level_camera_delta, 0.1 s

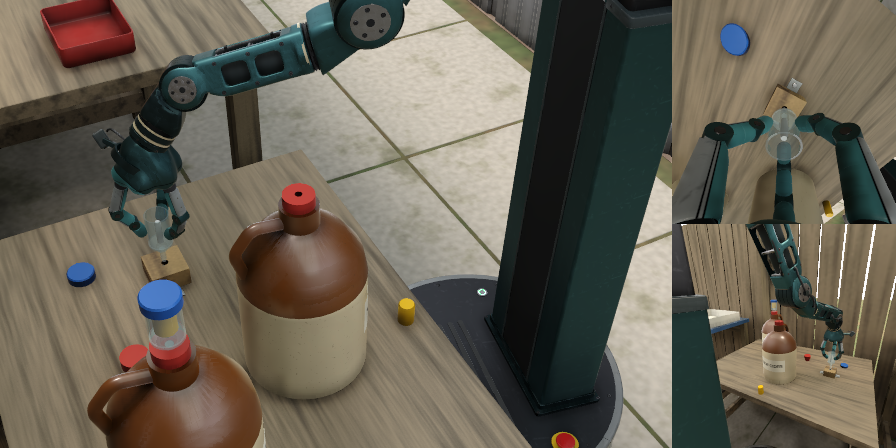R -275 904 1012, -1 100 0, 91 1 41, 31, tips 0 -23 152, 20 12 151, -21 12 152. Base. Camera 1016, 0 67 75, 100 1 0

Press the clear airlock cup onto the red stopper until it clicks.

R508468497499496507485t500523489i474485484m529483482 B500500500
